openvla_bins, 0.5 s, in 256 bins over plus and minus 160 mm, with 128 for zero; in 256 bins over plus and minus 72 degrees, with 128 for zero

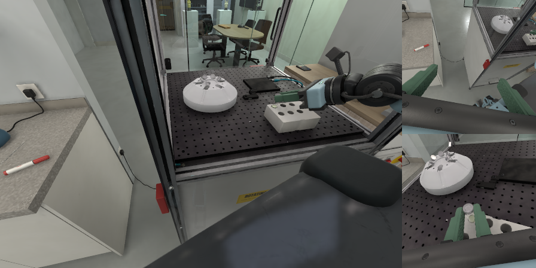R 251 -116 494, -57 -8 82, 76 -44 49, 18. L -348 41 -87, 12 -5 99, 99 12 -11, 110. Base. Head -29 42. Camera 1431, 0 -74 -67

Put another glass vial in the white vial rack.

128 128 128 128 128 128 77 128 128 128 128 128 128 255 128 128 128 128 128
